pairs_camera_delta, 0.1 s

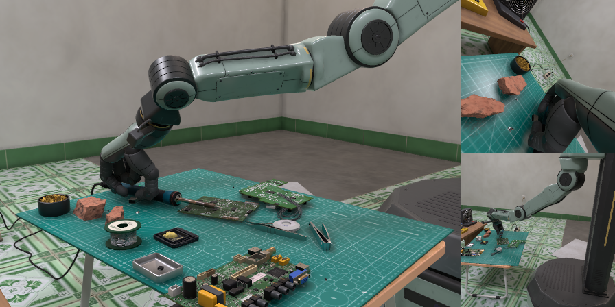R -185 85 902, 11 90 42, -86 -12 49, 10, tips 22 36 129, 23 77 130, 8 52 89, -13 48 79. Camera 289, 0 -98 -22

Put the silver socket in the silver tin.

position x=+0 y=+7 z=+2 rotation rx=-0.1 ry=+0.0 rz=+0.1 grip=+1 thumb thumb_x=+0 thumb_y=+0 thumb_z=-1 index index_x=+0 index_y=+0 index_z=+0 middle middle_x=+0 middle_y=+1 middle_z=+0 ring ring_x=+0 ring_y=+0 ring_z=-1
